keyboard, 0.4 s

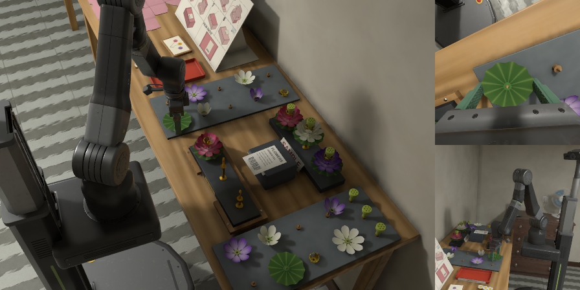R -134 1234 1173, 0 100 0, -13 0 99, 97. Base. Camera 2060, 0 76 65, 100 0 0

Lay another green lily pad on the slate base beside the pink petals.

> d5 r36 s9 x6
